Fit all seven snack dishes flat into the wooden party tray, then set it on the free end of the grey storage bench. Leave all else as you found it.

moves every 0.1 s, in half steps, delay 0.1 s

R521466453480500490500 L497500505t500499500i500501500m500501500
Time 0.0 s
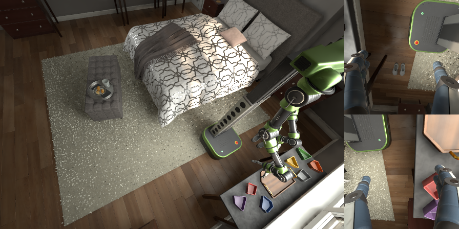C561 R722823298496599510547511413126t500425646i512574647m488574647e696733357 L781828359499600500453499588126t500575645i512426647m488426647e783737431

R531456431475500489500 L509506503499500498500t500491500i500509500m500509500
L534496502497500497500t500488500i500512500m500512500
L568484501497500497500t500489500i500511500m500511500
L591478502496500495500t500489500i500511500m500511500
L609474505496500493500t500489500i500511500m500511500
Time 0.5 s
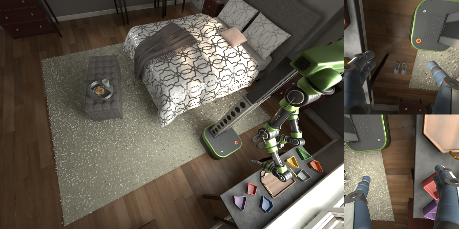C561 R723823296497600508547508412126t500425646i512574647m488574647e696733358 L788827359500600499453501588106t500563646i512439647m488439647e783737432

L619472504493500492500t500489500i500511500m500511500
L625468504493500492500t500497500i500502500m500502500
L631466502491500490500t500484500i500512500m500512500
L632464500490500488500t500498500i500501500m500501500
L634462499490500488500t500484499i500513500m500513500
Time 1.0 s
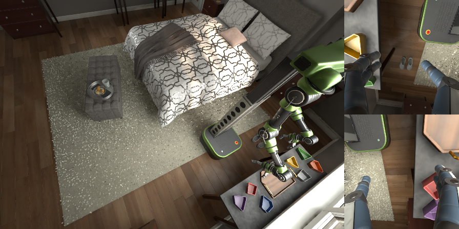C561 R723823296497600508547508412126t500425646i512574647m488574647e696733358 L815820359504600494453508588077t500546646i512453647m488453647e784737432

L633460497490500488500t500504499i500499499m500499499
L633458495489500487500
L627460495492500488500i500495500m500495500
L618460494492500488500
L604462492i500499500m500499500
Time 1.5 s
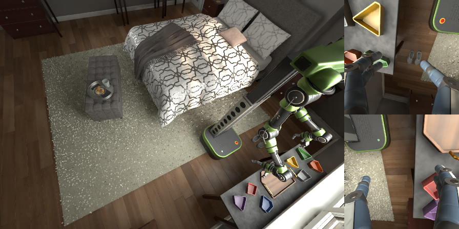C561 R723823297497600508547508412126t500425646i512574647m488574647e696733358 L842812359510599488453515587078t500548645i512453647m488453647e788736427

L593462489
L572466489496500493500
hold
hold
hold
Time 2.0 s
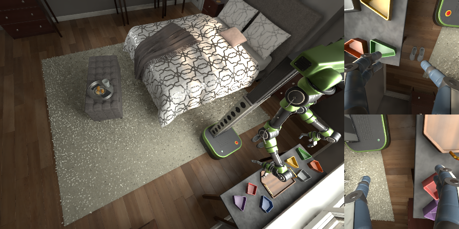C561 R723823297496600508547509412126t500425646i512574647m488574647e696733358 L856809359511599489453515587079t500549645i512453647m488453647e794735421

L513480488
hold
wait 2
L515480487
hold
hold
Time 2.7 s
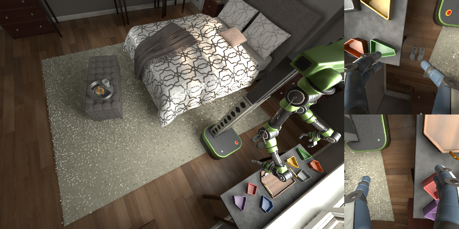C561 R723823297497600508547508412126t500425646i512574647m488574647e696733358 L856809358512599489454515587079t500549645i512453647m488453647e795735421

L513480488
B503499500
L515480487 B509498499
B519496498
B528494496
L512488484 B536492495
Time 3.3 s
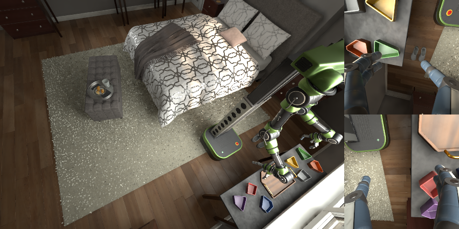C561 R724822292497600506547507412126t500425646i512574647m488574647e697733354 L857808353512598488454517587079t500549645i512453647m488453647e796735416

R517472455 B542491495
R514474464487500494500 L503492495497500497500 B546490494
L504490499 B548490494
B547490494
R518462457 B545490495
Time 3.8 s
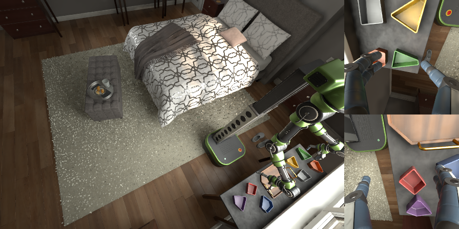C561 R728823269497600508545509411126t500425646i512574647m488574647e702733333 L862809327511599489456515588079t500549645i512453647m488453647e802735394

R521460449 L513478489 B540491495
R522458445 L517474486 B534493495
R523456442478500490500 L516474484491500492500 B526495496
L517472486 B518496498
R524452444476500491500 L517472486
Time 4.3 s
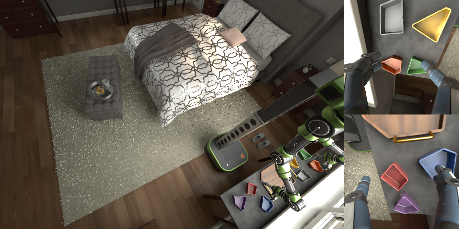C561 R730824251497600509544510411126t500425646i512574647m488574647e706734313 L865810306511599489457514589079t500549645i512453647m488453647e807735372

R523452442 L519470486489500493500
R525450440476500491500 L520468485
L522468483489500491500
R527454433476500491500
R524460438
